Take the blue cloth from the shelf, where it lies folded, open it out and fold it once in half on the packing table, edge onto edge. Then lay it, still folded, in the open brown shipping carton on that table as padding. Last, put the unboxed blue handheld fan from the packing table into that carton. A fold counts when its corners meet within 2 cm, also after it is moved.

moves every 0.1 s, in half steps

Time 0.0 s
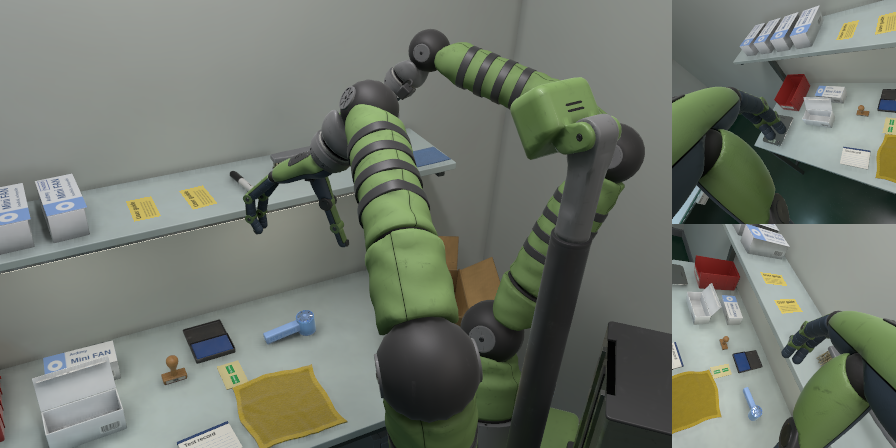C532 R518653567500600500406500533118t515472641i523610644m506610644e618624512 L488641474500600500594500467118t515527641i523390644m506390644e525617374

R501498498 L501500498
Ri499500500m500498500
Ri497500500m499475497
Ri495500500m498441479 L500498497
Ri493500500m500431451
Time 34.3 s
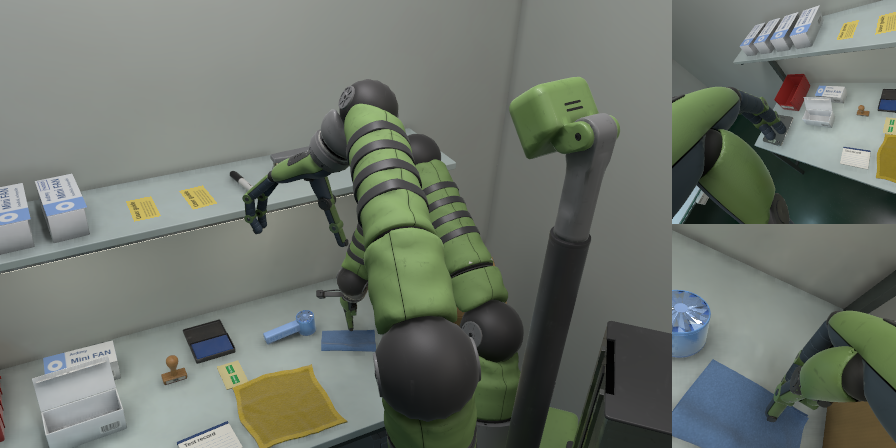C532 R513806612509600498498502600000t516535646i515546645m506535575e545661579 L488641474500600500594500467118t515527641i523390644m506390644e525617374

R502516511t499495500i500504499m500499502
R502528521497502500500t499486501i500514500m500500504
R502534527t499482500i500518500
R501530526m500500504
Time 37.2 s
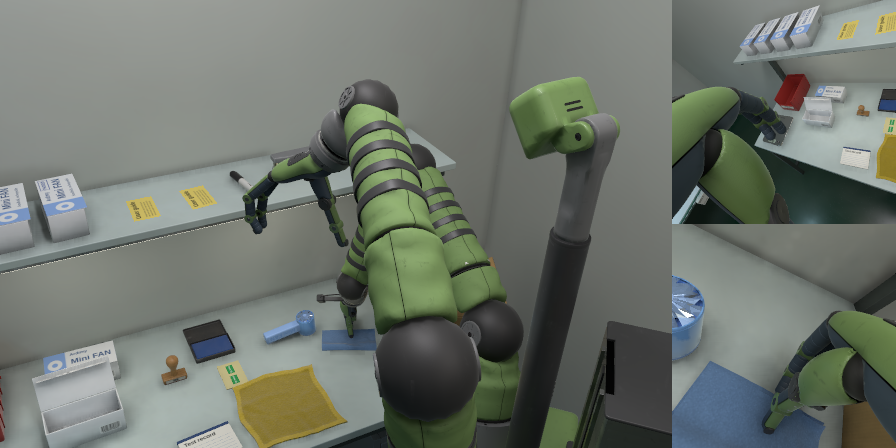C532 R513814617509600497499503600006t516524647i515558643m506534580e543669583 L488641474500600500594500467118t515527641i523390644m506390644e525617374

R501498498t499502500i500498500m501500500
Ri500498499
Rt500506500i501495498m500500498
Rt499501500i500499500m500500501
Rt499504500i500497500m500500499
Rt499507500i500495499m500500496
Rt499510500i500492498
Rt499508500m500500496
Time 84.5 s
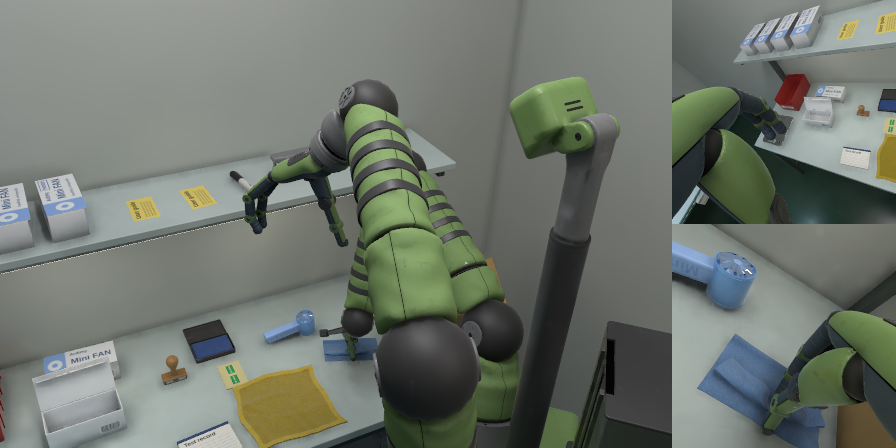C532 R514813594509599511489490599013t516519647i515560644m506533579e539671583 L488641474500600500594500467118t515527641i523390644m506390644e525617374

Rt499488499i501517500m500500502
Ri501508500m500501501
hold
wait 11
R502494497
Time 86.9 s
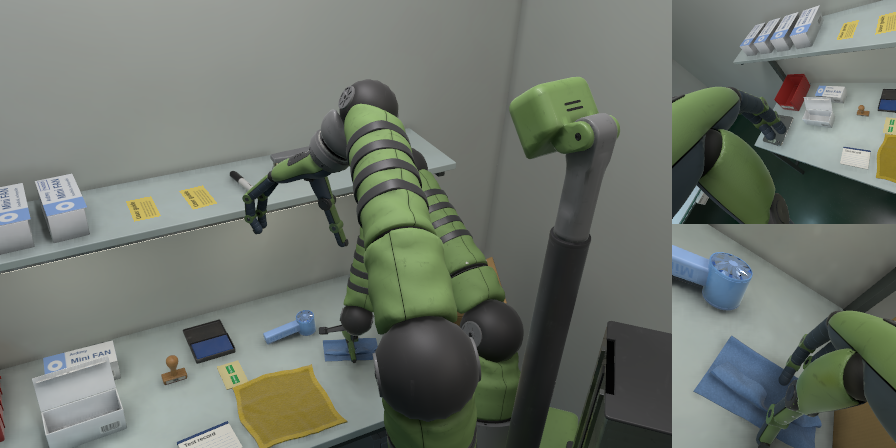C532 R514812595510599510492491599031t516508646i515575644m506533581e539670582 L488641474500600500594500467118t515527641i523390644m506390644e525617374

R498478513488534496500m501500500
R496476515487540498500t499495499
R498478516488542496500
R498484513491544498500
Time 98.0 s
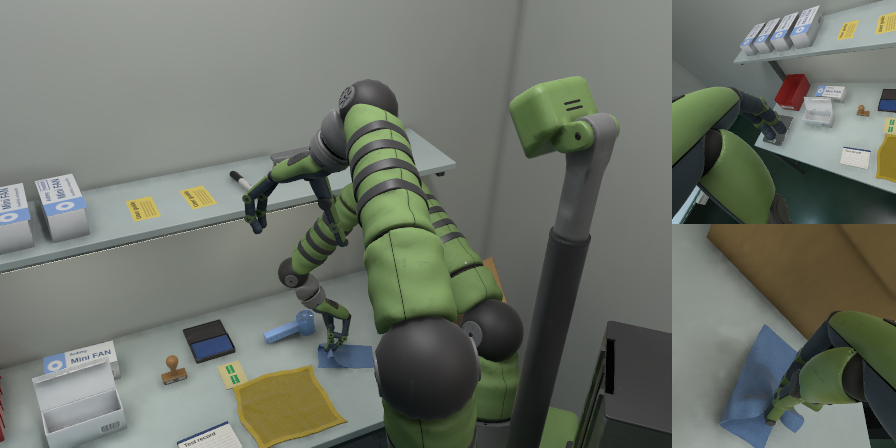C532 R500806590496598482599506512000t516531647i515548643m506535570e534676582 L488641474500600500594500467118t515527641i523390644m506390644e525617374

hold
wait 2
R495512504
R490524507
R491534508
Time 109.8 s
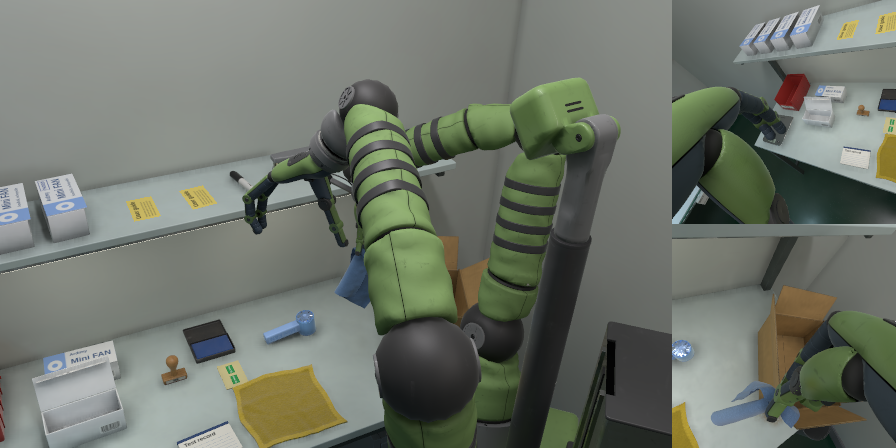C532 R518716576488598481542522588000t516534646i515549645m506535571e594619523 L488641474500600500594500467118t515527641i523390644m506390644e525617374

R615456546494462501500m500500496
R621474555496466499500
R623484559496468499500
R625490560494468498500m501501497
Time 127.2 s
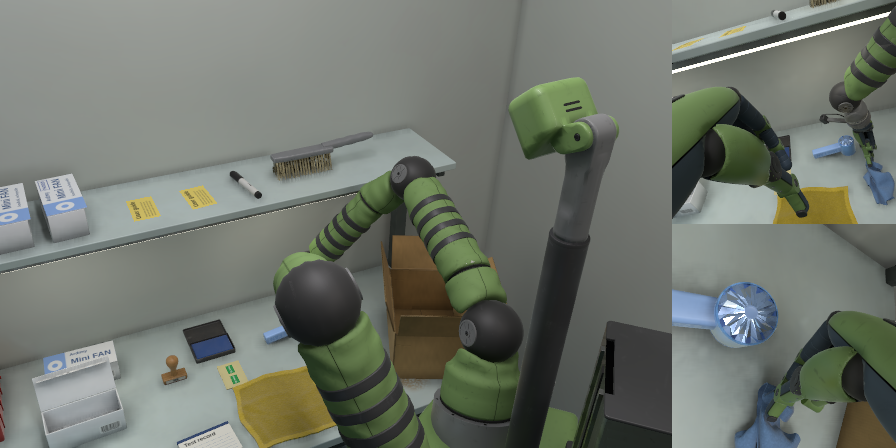C532 R501810606526589461517535592000t516535646i515549645m506536568e545679589 L484730530514592536558522422015t516482647i515440643m506465580e497626411

R514458481509512504500 L498588553514520491500t499498500i500501500e347604541
R518448476512516504500 L497596560516522489500t499497500i500502500m501501497e333636537
R520442473512520504500 L498598563517522488500t499498500i500499501m501501501e333664533
R520438473514522505500 L501594563514520488500i500498501e351676529
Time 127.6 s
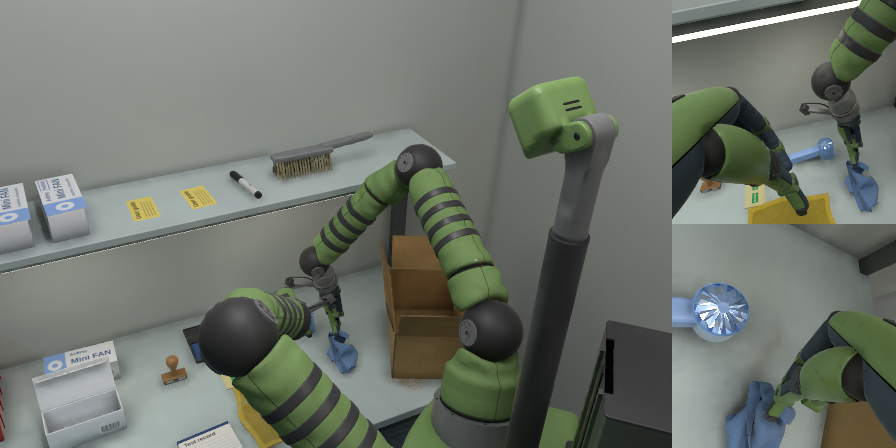C532 R503802602520592465525529592000t516535646i515549645m506536568e548670586 L484746540524588540550524417014t517481647i515439644m507466580e471646418

R522438474514524505500 L502588561511520488500e377674528
R519442474513526502500 L504582558510518490500m500501501e406664529
R518444476513528502500 L504578555509516492500t498499500e427656528
R515442476513530502500 L504576555509514492500e446648529
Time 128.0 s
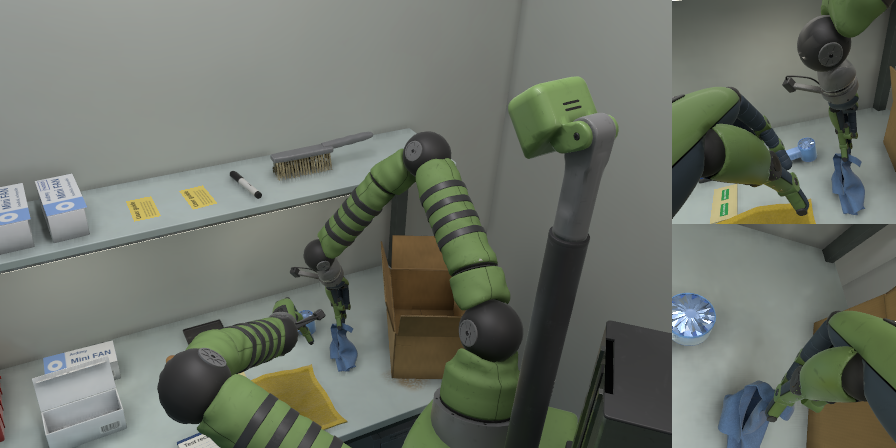C532 R506792599512595471538523590000t516535646i515549645m506536568e551660581 L485760551534585541542526413015t517482647i515438644m506466580e454674423

R517438478514532501500 L505572556509514492500m500501501e462640534
R517436478514536501500 L505570556507514490500t499499499e477626538
R516436475516538499500 L508568556506514492500e489616542
R515436476516540499500 L507566555506514492500e499604544
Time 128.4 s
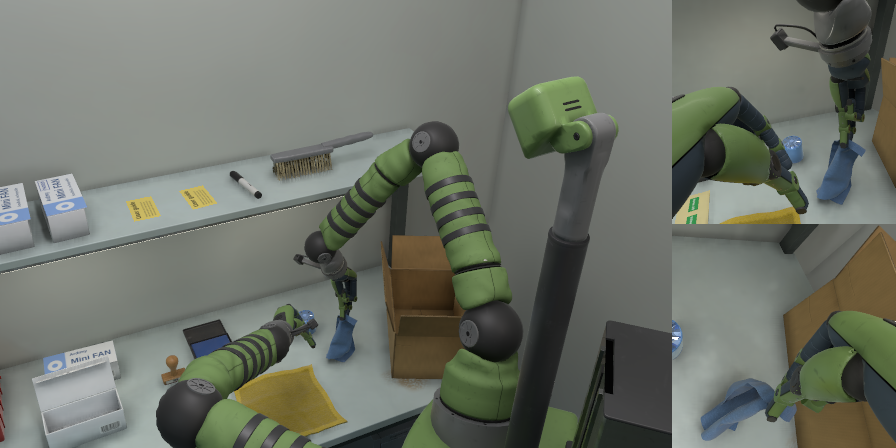C532 R508782596506597478557515581000t516535646i515549645m506536568e553652575 L486772561542581541536527411013t517480647i515438644m506465581e449695429

R515438476516540499500 L507562550505512494500m500501501e507592545
R514442478514540498500 L507556548505510494500
R512446477512538497500 L508548543505510494500
R512452481511534496500 L507542538504508495500
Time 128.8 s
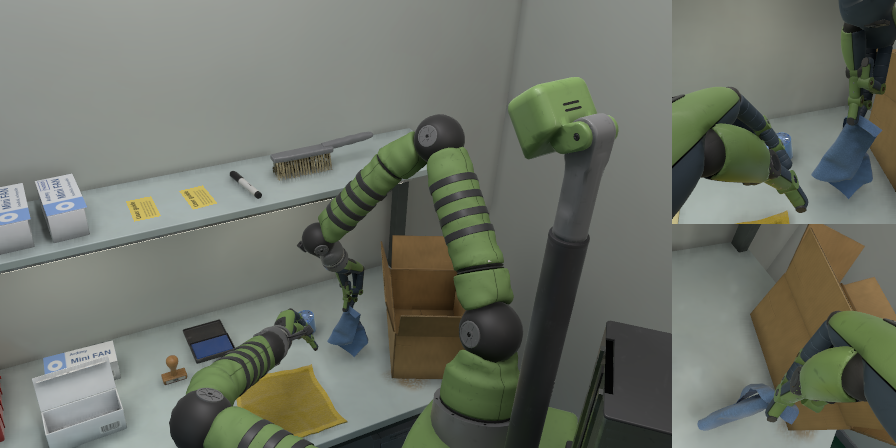C532 R510773593502599485574508567000t516535646i515549645m506536568e555646570 L487782570548578540531528409012t517479647i515438644m506466581e451708437

R509456484511530496500 L506536532502506497500
R507464488508524496500 L505526524502504497500
R506474489505518496500 L504516515501504498500
L502508507t499502499
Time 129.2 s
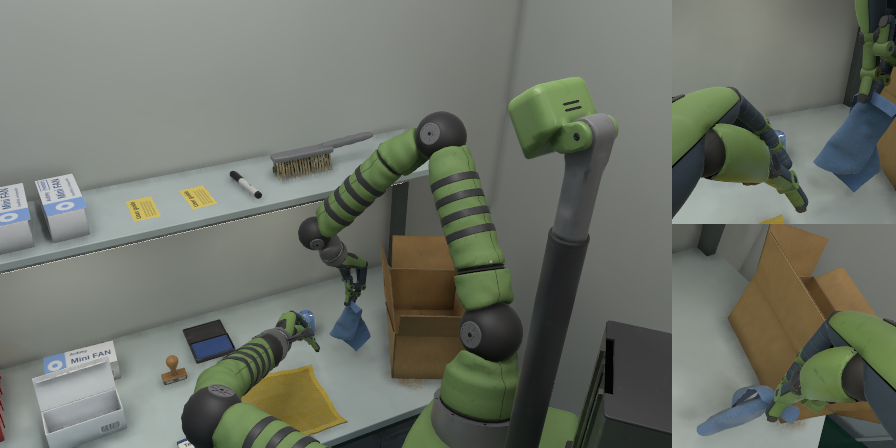C532 R511767591503599489583504556000t516535646i515549645m506536568e555643567 L488787574550577539529528408012t517479647i515438644m506466581e454712442

hold
Lm500500501
hold
hold
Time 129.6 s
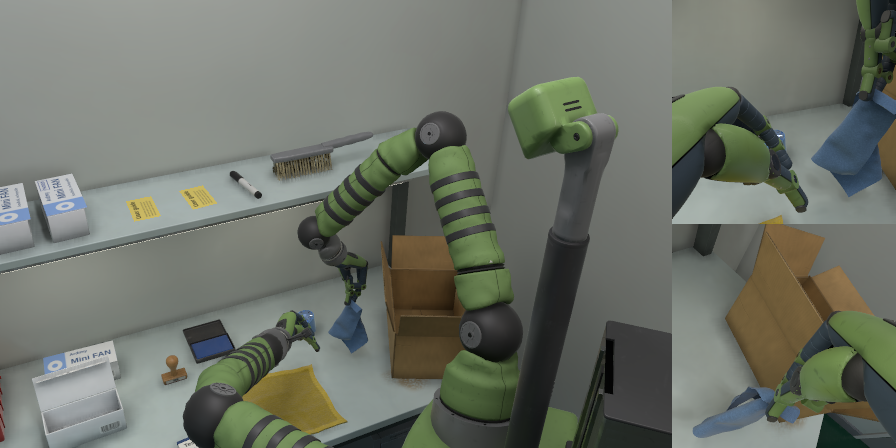C532 R511767591503599489583503555000t516535646i515549645m506536568e555643567 L488787574550577539528528408012t517479647i515438644m506465581e454712443

Lm500501501
hold
L502496497t499502498
hold
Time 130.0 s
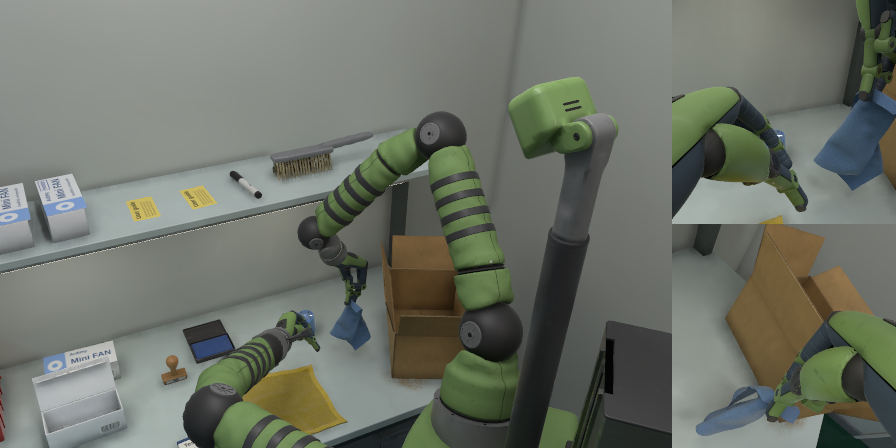C532 R512767591503599489583503555000t516535646i515549645m506536568e555643567 L488787574550577539528528408011t517477647i515438644m506466582e454712443

hold
hold
hold
hold
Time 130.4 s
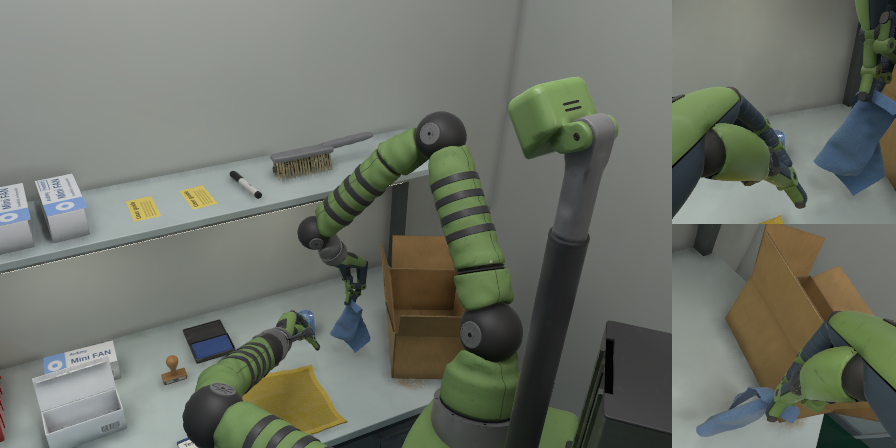C532 R511767591503599489583503555000t516535646i515549645m506536568e555643567 L488787574550577539528528408009t517475647i515438644m506466582e454712443

hold
R501496498
hold
hold
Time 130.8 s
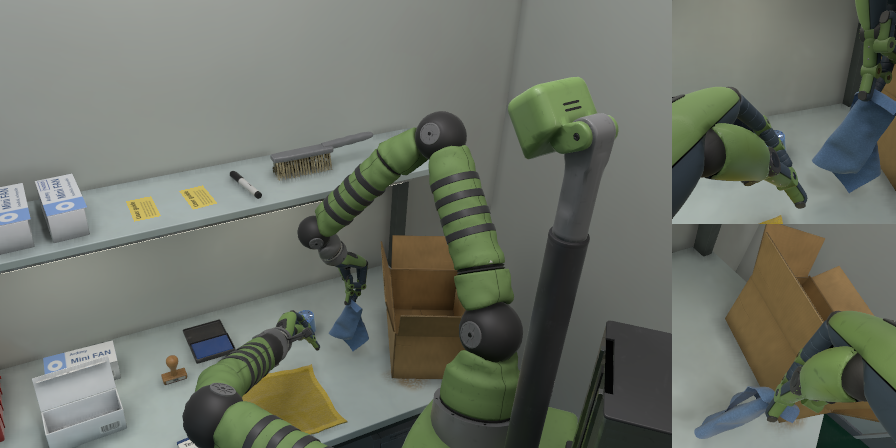C532 R511767591503599489583503555000t516535646i515549645m506536568e555643567 L488787574550577539528528408009t517475647i515438644m506466582e454712443

hold
hold
hold
hold
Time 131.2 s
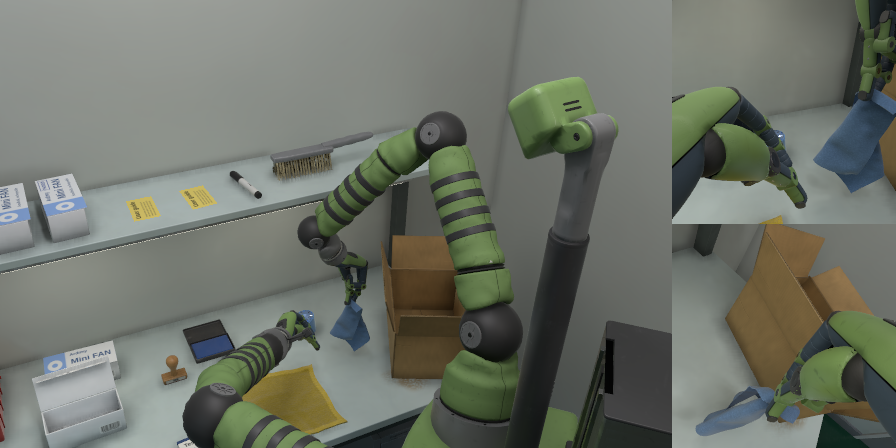C532 R511767591503599489583503555000t516535646i515549645m506536568e555643567 L488787574550577539528528408009t517475647i515438644m506466582e454712443

hold
hold
hold
hold
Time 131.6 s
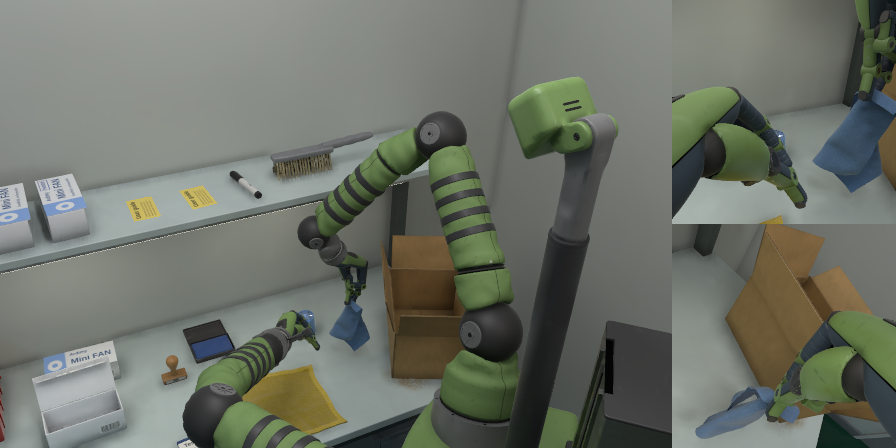C532 R511767591503599489583503555000t516535646i515549645m506536568e555643567 L488787574550577539528528408009t517475647i515438644m506466582e454712443

hold
hold
hold
hold
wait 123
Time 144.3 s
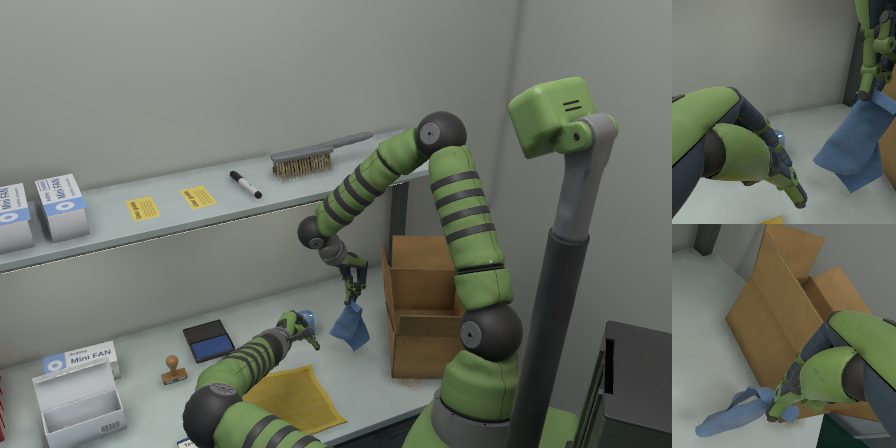C532 R511767591503599489583503555000t516535646i515549645m506536568e555643567 L488787574550577539528528408009t517475647i515438644m506466582e454712443

R504478488502496501500 L494498485498500489500
R504456478502492501500 L486498472497500478500
R504436468502486501500e532462467 L480500463496502469500
R503430462500484500500 L482502464495504464500
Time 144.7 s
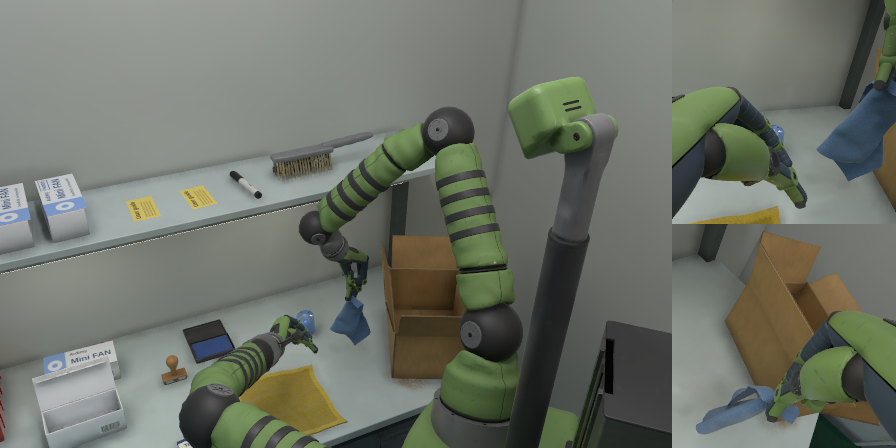C532 R512760588503599490580504560000t516535646i515549645m506536568e558639564 L486787570560571537531522408009t517475647i515438644m506466582e453711441

R504438458500482500500 L488506473495504464500
R501450456500482500500 L496504485496504465500
R497460448500480500500 L505506494495504466500
R495464444500480500500 L512508497497506468500
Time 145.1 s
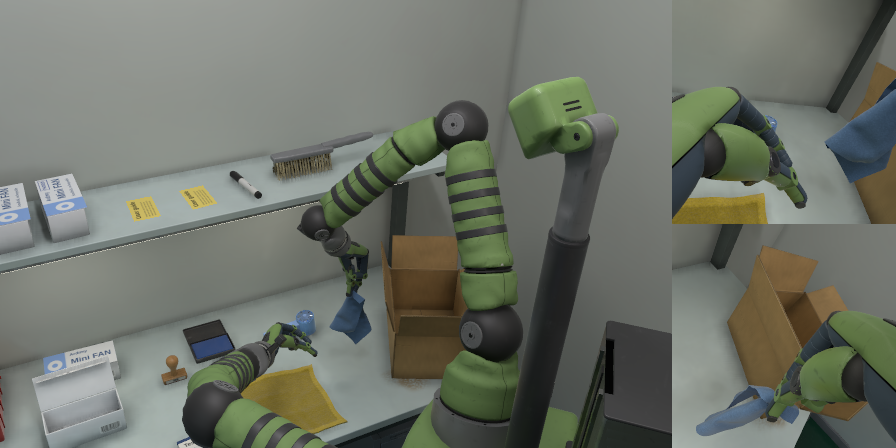C532 R512751580504599491573504568000t516535646i515549645m506536568e563633557 L487787567574558534533513406009t517475647i515438644m506466582e454710443

R491470441500480500500 L520508497497506470500
R492474444500482500500 L522508497498506473500
R493480452500484500500 L520506497498504479500
R495486464498488499500 L517506498500502483500
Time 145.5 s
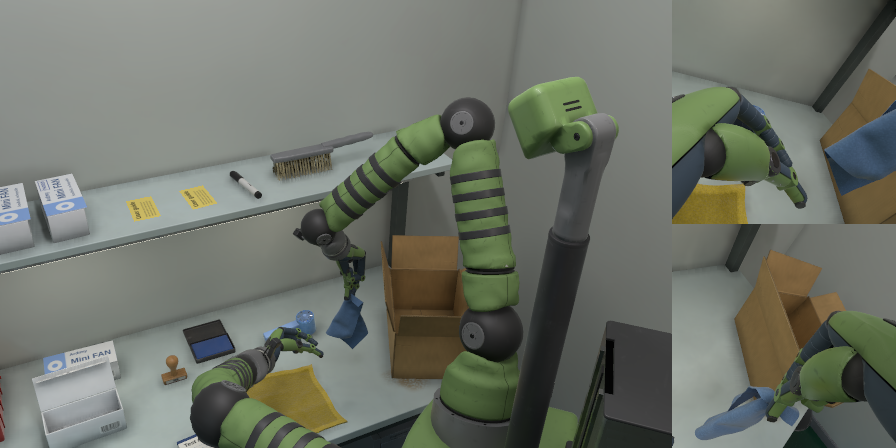C532 R510747572505599491565503576000t516535646i515549645m506536568e565630552 L490788567583546531531507405009t517475647i515438644m506466582e456714447

R496492475
L507500498
hold
hold
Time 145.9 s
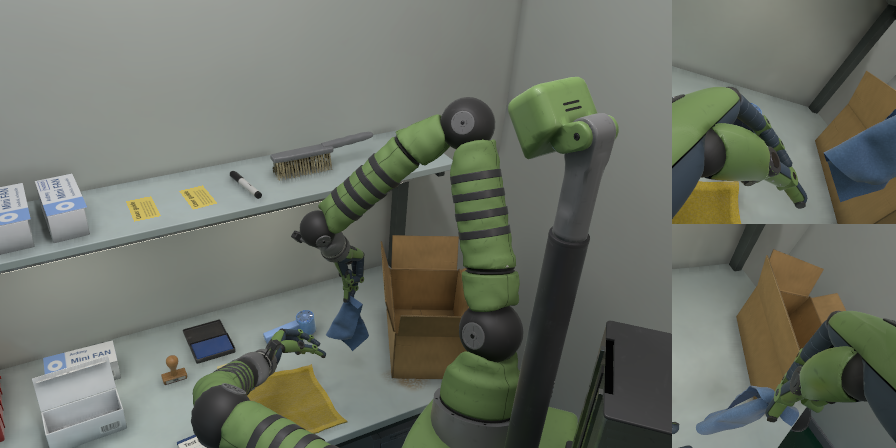C532 R510747569506599491564504577000t516535646i515549645m506536568e565629552 L491788567585543531531506405009t517475647i515438644m506466582e456716447

hold
hold
hold
R501498498502500501500
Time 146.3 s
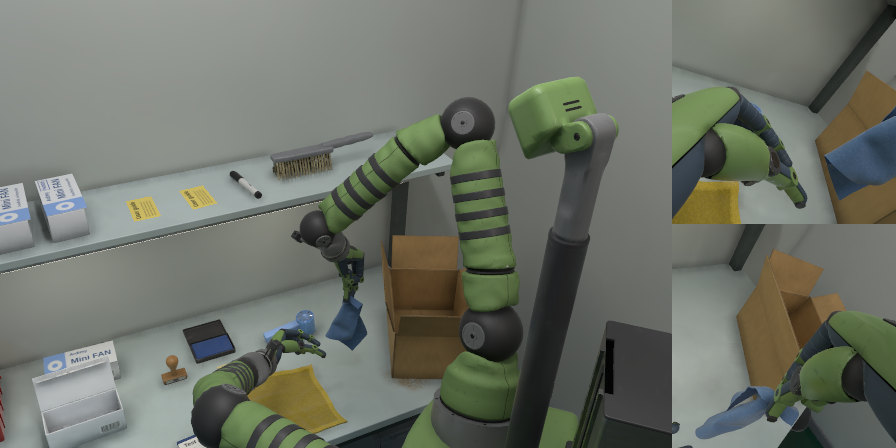C532 R510747570506599490564504577000t516535646i515549645m506536568e565629552 L491788567585543531531506405009t517475647i515438644m506466582e456716447

hold
hold
hold
hold
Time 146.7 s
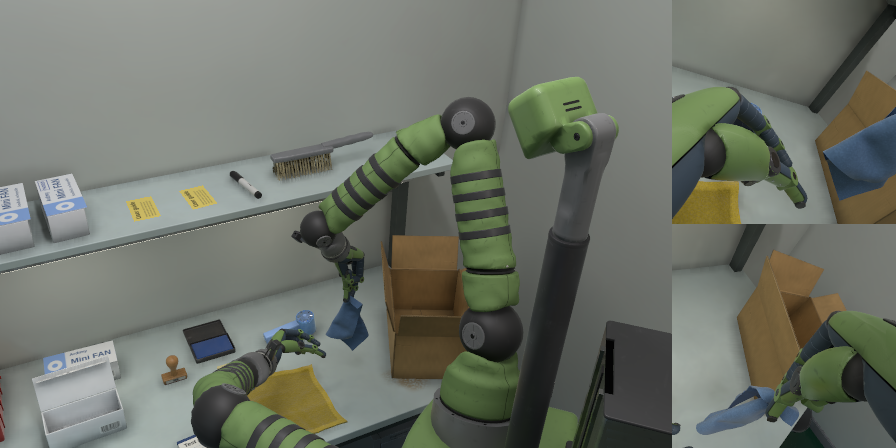C532 R510747570505599491564504577000t516535646i515549645m506536568e565629552 L491788567585543531531506405009t517475647i515438644m506466582e456716447

hold
hold
hold
hold
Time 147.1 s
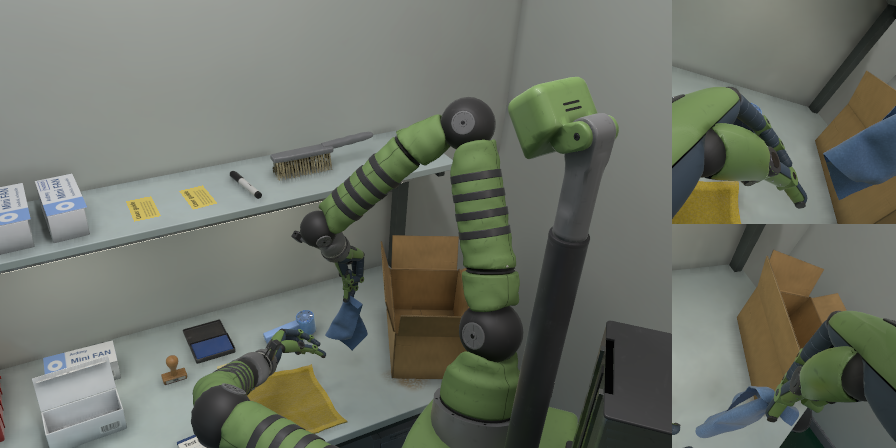C532 R510747570505599491564504577000t516535646i515549645m506536568e565629552 L491788567585543531531506405009t517475647i515438644m506466582e456716447

hold
hold
hold
hold
hold
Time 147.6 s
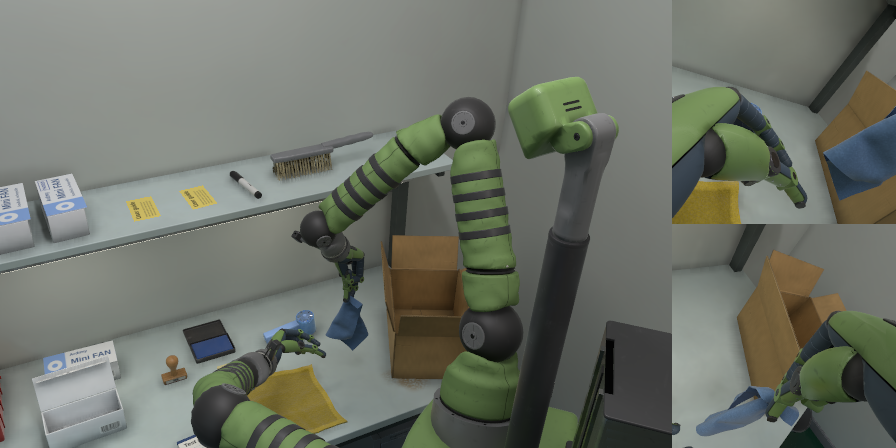C532 R510747570505599491564504577000t516535646i515549645m506536568e565629552 L491788567585543531531506405009t517475647i515438644m506466582e456716447

hold
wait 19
L519498502
L536498505
L557496507500502500500
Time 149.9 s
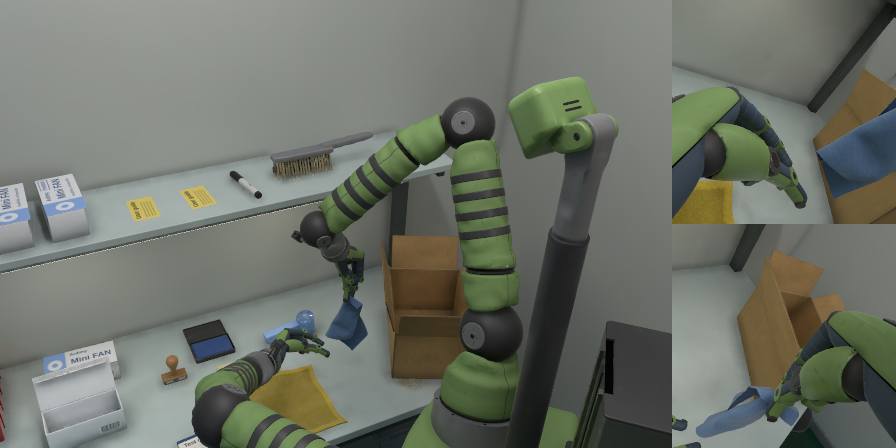C532 R510747570505599491564504577000t516535646i515549645m506536568e565629552 L495788568585543531531506405009t517475647i515438644m506466582e457716447

L563496509
L563496509
L561496508
L552496507
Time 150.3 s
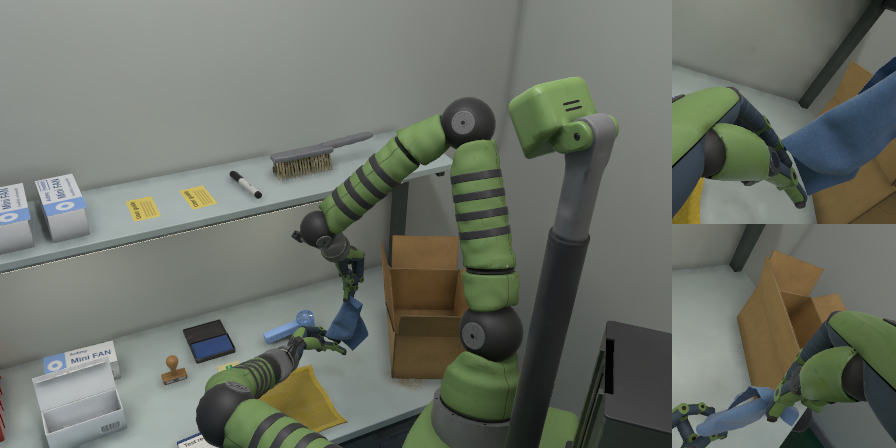C532 R510747570505599491564504577000t516535646i515549645m506536568e565629552 L505788570585543530531506405009t517475647i515438644m506466582e458717449

L544496505
L536496505
L533498502
hold
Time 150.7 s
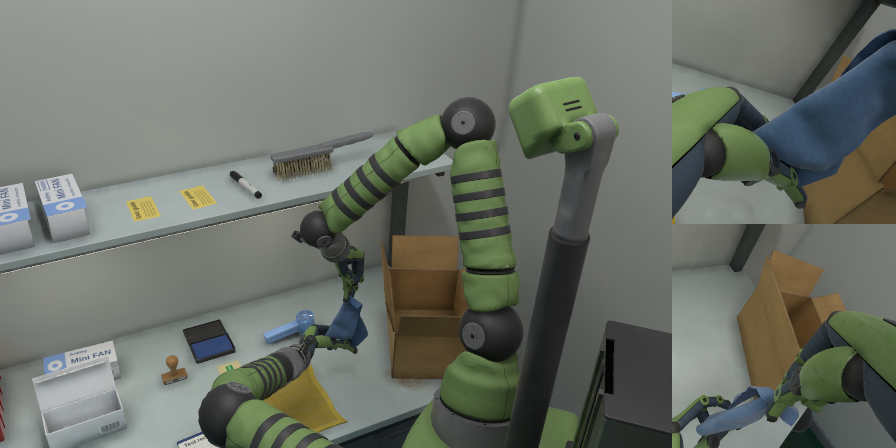C532 R510747570505599491564504577000t516535646i515549645m506536568e565629552 L512788571585543530530506405009t517475647i515438644m506466582e459718450

L513498500
L504498498
hold
hold
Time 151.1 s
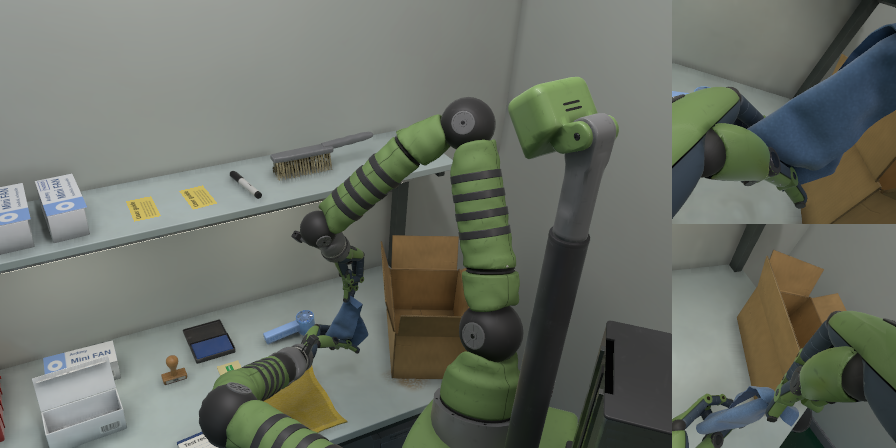C532 R510747570505599491564504577000t516535646i515549645m506536568e565629552 L512788571585543530531506405009t517475647i515438644m506466582e459718450

hold
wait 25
L501494498t499498498i500503500
L501492498t499495498i500506500
Lt498495498e500498500
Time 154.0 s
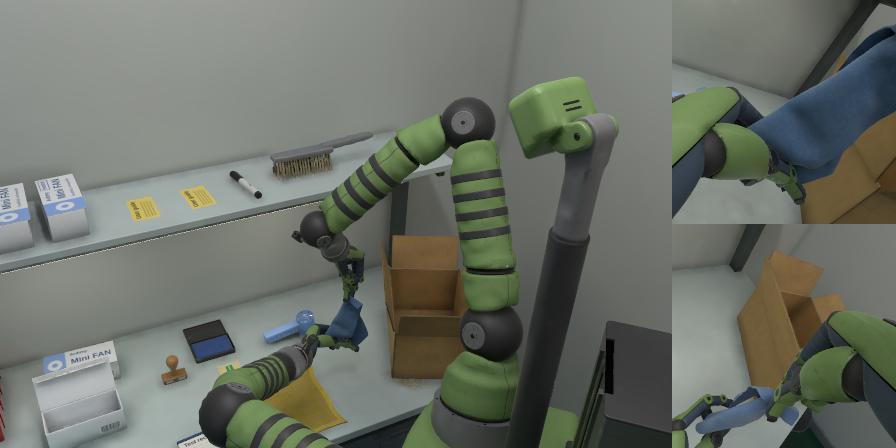C532 R510747570505599491564504577000t516535646i515549645m506536568e565629552 L512787571585543530531506405002t518470646i516440644m506466582e459718450

Lt498495498i500506499
Lt498495498i500506499
Lt498495499i499506500
Lt498497499m500500499
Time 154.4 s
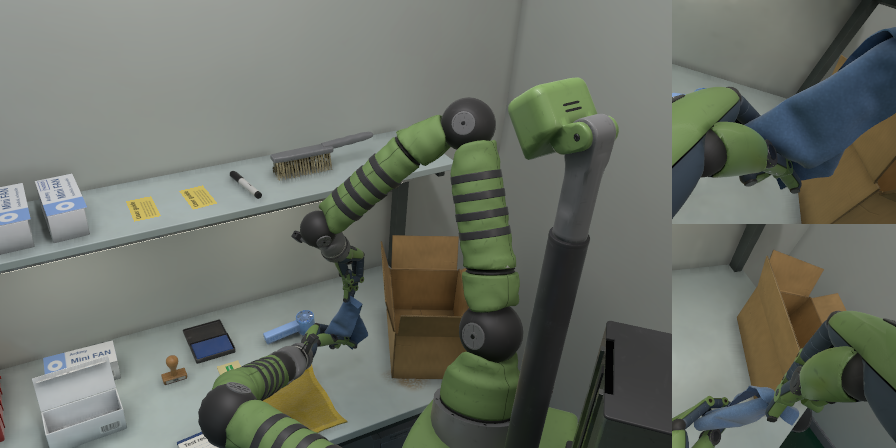C532 R510747570505599491564504577000t516535646i515549645m506536568e565630551 L512787571585543530531506405000t517461645i515445644m506466582e459718450

Li500506499
Lt499500500i501504499
Lt499496499i501507497m500501498
Lt499491499i501511496m500500496
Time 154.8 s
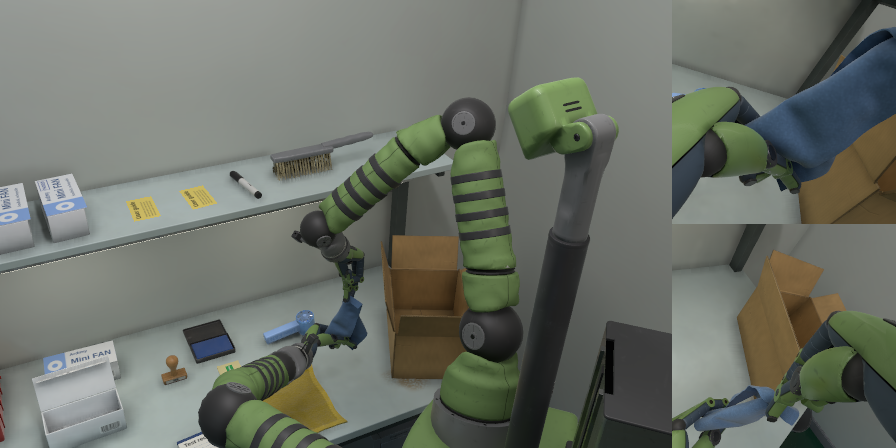C532 R510747570505599491564504577000t516535646i515549645m506536568e565630551 L512787571585543530531506405000t516461645i515446645m506466581e459718450

Lt499489499i501513495
Lm500500496
Lm500500496
hold
Lm500500496
hold
R505500506501494498500 L487490498501498506500m500500496
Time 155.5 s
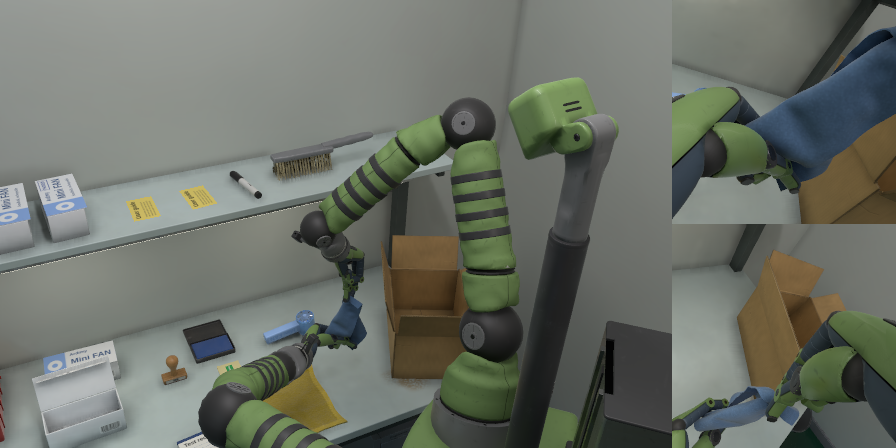C532 R510747570505599491564504577000t516535646i515549645m506536568e565630551 L512787571585543530531506405000t516461645i514447645m506466579e459718450

R512504524502486497500 L460478500501494516500
R522510544502478494500 L432464504502490527500e484462481
R527516560502474494500 L416458509505486534500m501500496
R528522573503470492500 L417458518505484536500
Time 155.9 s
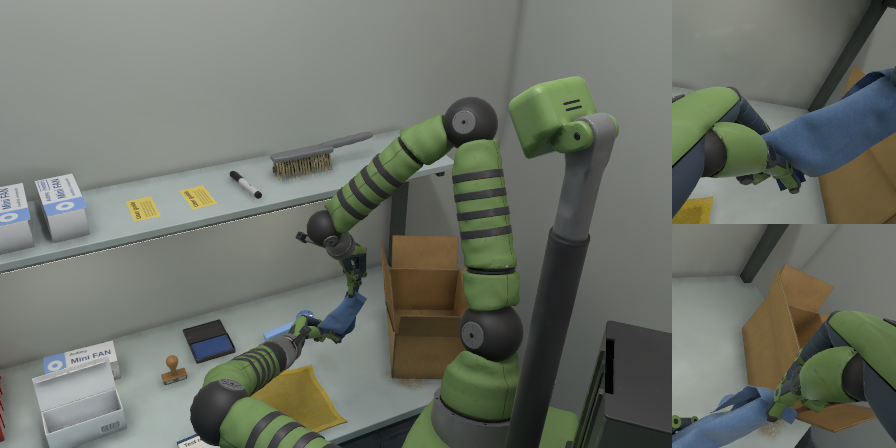C532 R513749578510599493554501584000t516535646i515549645m506536568e566629552 L500783573575555536535513407000t516461645i514447645m507466578e456713447

R527530580505468494500 L430462527505486536500
R524540588506468492500 L451466543505486536500m500500496
R522548594508468493500e496530542 L467470560507488535500
R518554596508470493500 L479478569506488532500
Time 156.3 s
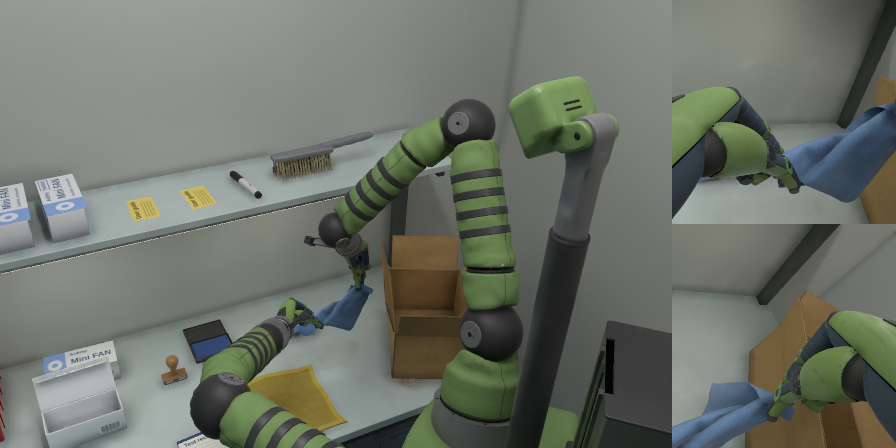C532 R517757594515599498537496593000t516535646i515549645m506536568e566632557 L491778581559568543538523411000t516461645i514447645m507466577e457709447

R517556595509472494500 L486484572506490529500m500500496
R514554588508474496500 L492488571506492529500
R512554584508476496500 L496496569505494526500
R512556581506478495500 L497502568504494525500m500500496
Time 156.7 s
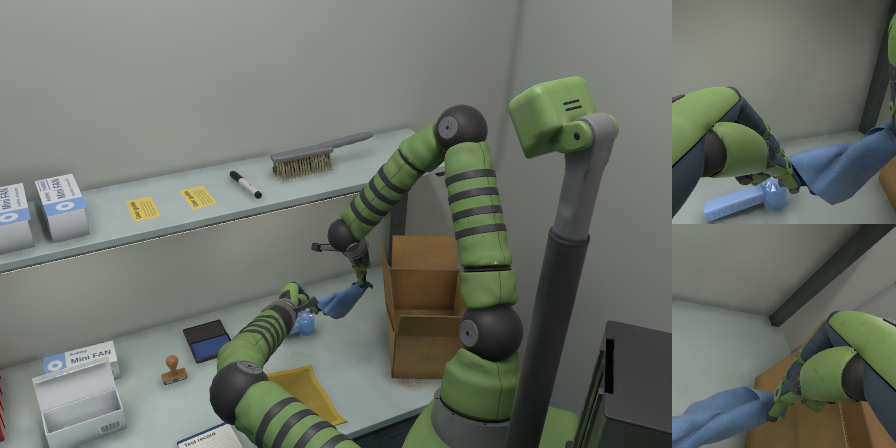C532 R520766610518598504522492597000t516535646i515549645m506536568e565638565 L488777594546575547537532413000t516461645i514447645m506466577e463711455

R510558580505478496500 L499506569505494524500
R508556576507480498500 L501508568503494522500
R509550569507482498500 L502508564503494520500m500500496
R507542558506486499500 L504508555502496517500
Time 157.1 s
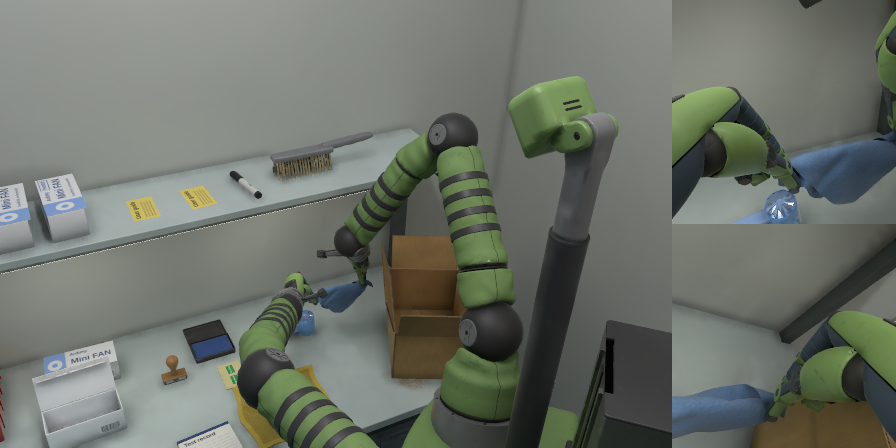C532 R521776623520598509510489599000t516535646i515549645m506536568e562646572 L487779606535580549536538414000t516461645i514447645m506466576e473713465

R507534545504490498500 L503508542503498512500
R503522530503492500500 L504506528503498510500m501500496
L502500514
hold
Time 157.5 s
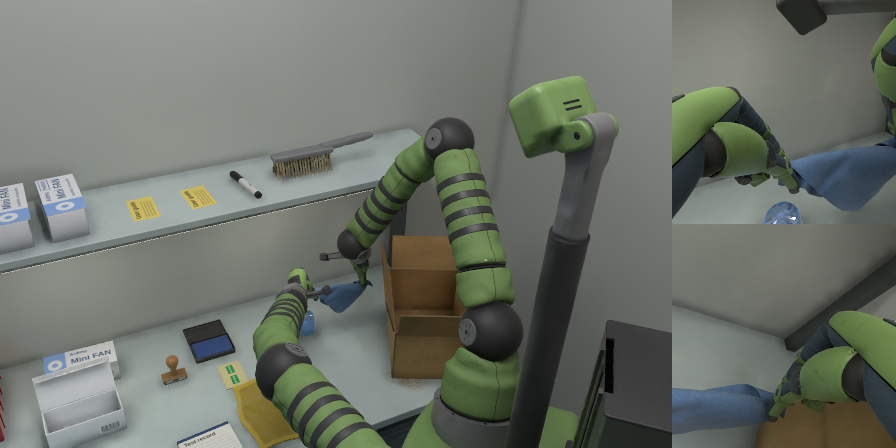C532 R521780629520597511506487599000t516535646i515549645m506536568e561650576 L487781611530581551534540415000t516461645i514447645m507467575e480715471

R501498498 Lm500500496
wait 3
Lm500500496
hold
R502498497
R504514491 L502514491m501500496
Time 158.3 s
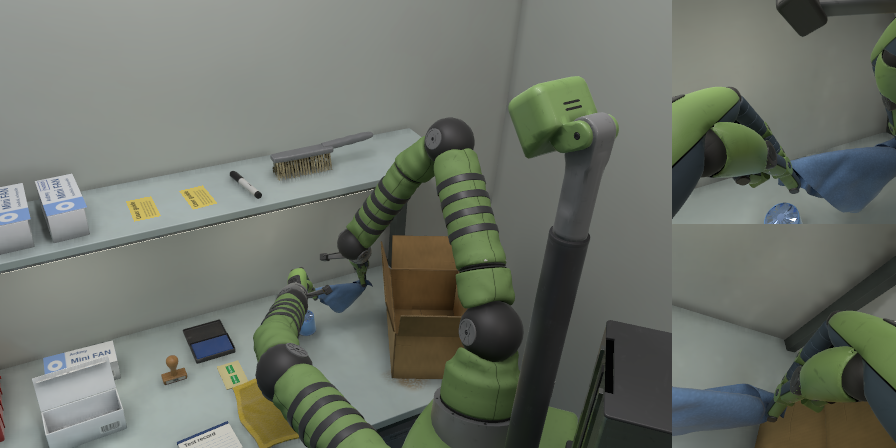C532 R521780629520597511506487599000t516535646i515549645m506536568e561650576 L487781612530581551535540415000t516461645i514447645m506467574e480715471

R506538482498502499500 L504536485500502497500
R510556470495504496500 L504554478499506494500
R509562462494504495500 L503558472499508494500m500500496
R511556451492504494500 L502556467499508494500
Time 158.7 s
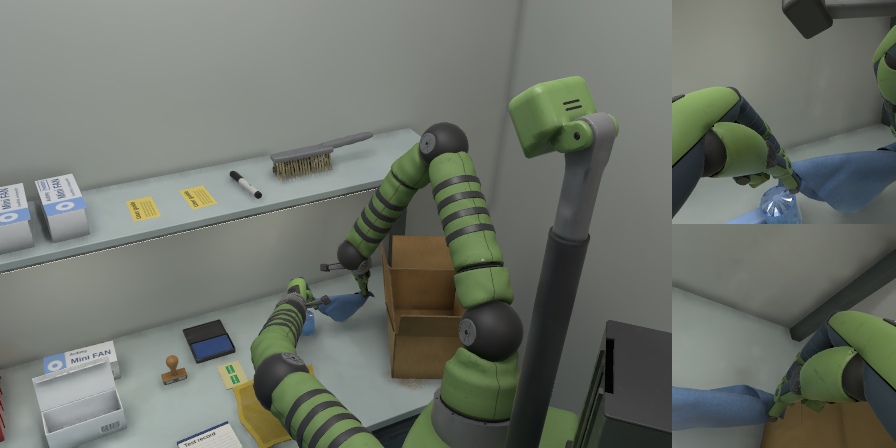C532 R523788625521597509507489599000t516535646i515549645m506536568e559655579 L488788609533580550533539414000t516461645i514447645m507467574e479720470

R511550441493504492500 L501550461498508493500
R512544437492504491500e481532518 L504546458496510492500e484518485
R511542431489504492500 L503542455496512492500m501500496e484512485
R510542433489504492500 L503542455496512492500
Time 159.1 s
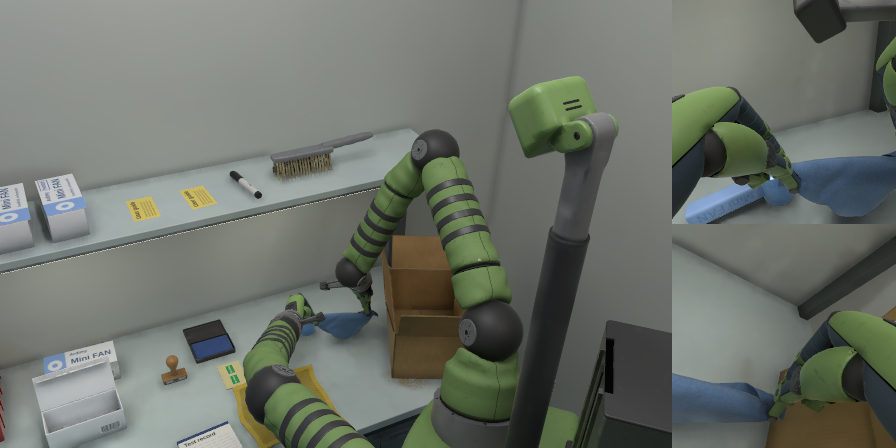C532 R525797615526596503509494599000t516535646i515549645m506536568e555660582 L488797602539580546530536412000t516461645i514447645m507467573e475724467

R510542433489506492500 L501542458496512492500
R510544433489506492500 L501542458496510492500m500500496
R510544433489506492500 L503542460496510492500
R509544434490504493500 L503542460496510492500
